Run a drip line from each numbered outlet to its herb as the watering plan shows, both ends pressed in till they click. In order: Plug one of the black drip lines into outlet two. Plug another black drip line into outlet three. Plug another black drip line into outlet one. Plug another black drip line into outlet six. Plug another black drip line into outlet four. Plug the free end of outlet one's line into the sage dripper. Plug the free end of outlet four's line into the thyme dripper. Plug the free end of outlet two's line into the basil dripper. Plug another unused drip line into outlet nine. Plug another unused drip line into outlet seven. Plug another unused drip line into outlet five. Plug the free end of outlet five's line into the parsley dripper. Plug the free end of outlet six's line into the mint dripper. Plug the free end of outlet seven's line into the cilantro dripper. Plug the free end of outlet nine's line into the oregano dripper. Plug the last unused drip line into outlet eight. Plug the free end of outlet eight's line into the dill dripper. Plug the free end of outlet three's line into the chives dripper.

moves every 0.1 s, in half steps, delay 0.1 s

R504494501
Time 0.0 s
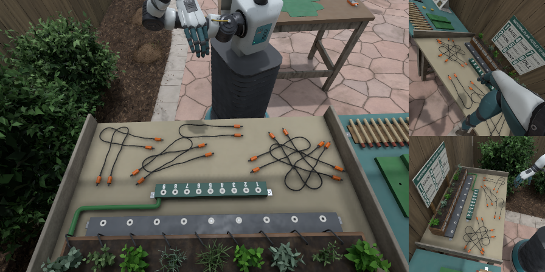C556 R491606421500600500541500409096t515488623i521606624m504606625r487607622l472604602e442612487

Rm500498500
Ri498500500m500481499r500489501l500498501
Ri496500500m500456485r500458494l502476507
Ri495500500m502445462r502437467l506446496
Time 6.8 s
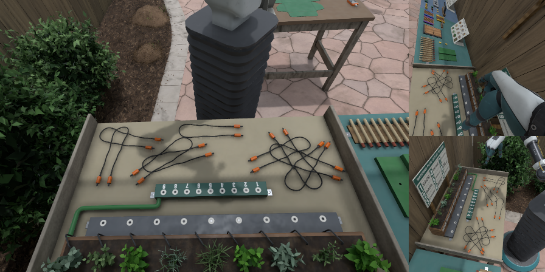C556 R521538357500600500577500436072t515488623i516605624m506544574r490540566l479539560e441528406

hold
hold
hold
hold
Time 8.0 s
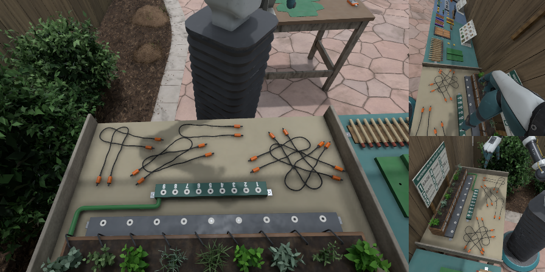C556 R524543355498600508583506445072t515488623i516605624m506544574r490540566l479539560e443526404

R548544496524464493500
R549544492523466489500
R549542492521470486500
R547540490518474483500
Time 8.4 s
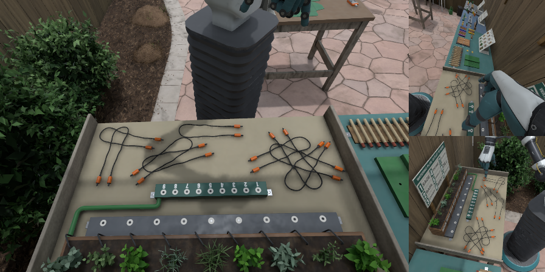C556 R533552355499597524594509468072t515488623i516605624m506544574r490540566l479539560e450522400

R543534489514478483500
R537526489512484484500
R528518492507490487500
R520510494504496491500
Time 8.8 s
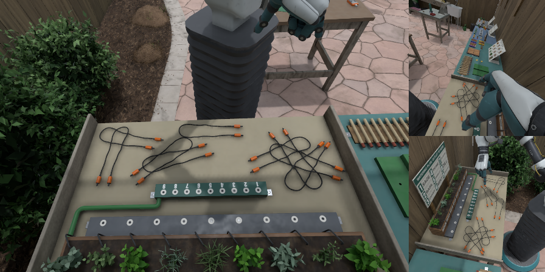C556 R541559353505594534598501482072t515488623i516605624m506544574r490540566l479539560e458519395

hold
R504498501
hold
hold
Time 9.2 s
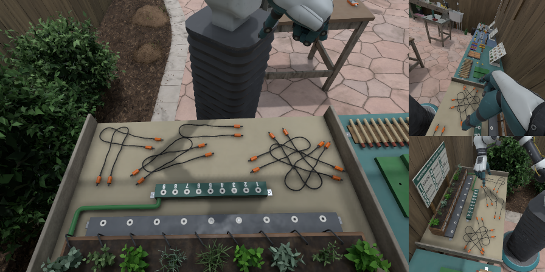C556 R543560352508593535599498483072t515488623i516605624m506544574r490540566l479539560e459518393

hold
hold
R503496503
R505494503
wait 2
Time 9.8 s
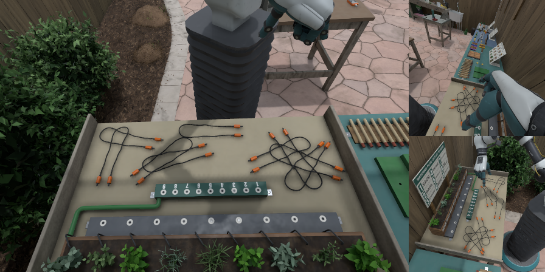C556 R543560352508593535599498483072t515488623i516605624m506544574r490540566l479539560e459518394

hold
R502500502t500501500i500499500
R503514505502496498500t500512501i500489501
R507530506503494497500t500511501i500488501
R510554508506492493500t500515501i500485501
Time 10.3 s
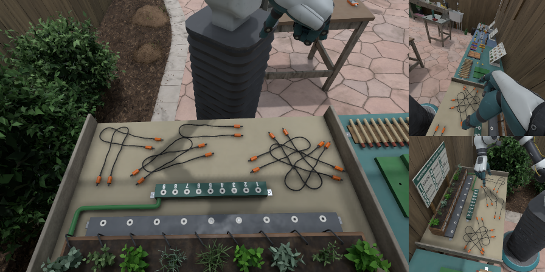C556 R543561353508593536599498484067t515491624i516602625m506544574r490540566l479539560e459519393

R514570511508488491500t500513500i500486500
R521592517510484492500t500513500i500486500
R527606518510482492500t500513500i500488500e492634449
R532608521510482492500t500512500i500488500e500664453
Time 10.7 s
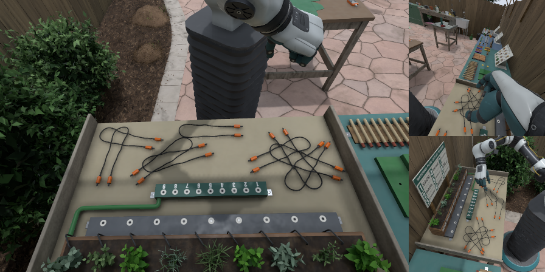C556 R545575355509591541599494491039t515509624i516583625m506544574r490540566l479539560e456535385

R533600519508484493500t500510500i500489500
R535602520507484495500t500509500i500496500
R540614523507482495500t500502500i499496500
R546624526507482497500t500503500
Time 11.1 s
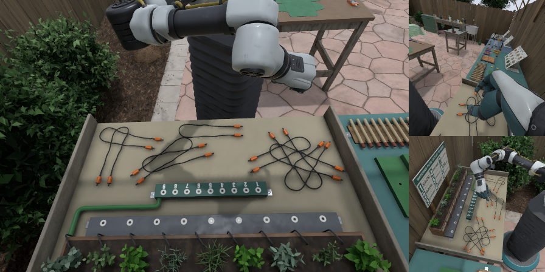C556 R551596359509587548599489503020t515522624i516570625m506544574r490540566l479539560e458568377

R549626527504484499500i500497500
R551624529504486501500t501513497i502488497m500500498r500500498l500500498
R553624532503486503500t500504499i500496499m501500500r500500499l500500499
R552624534503486505500t501510498i501490498m500500498r500500498l500500498
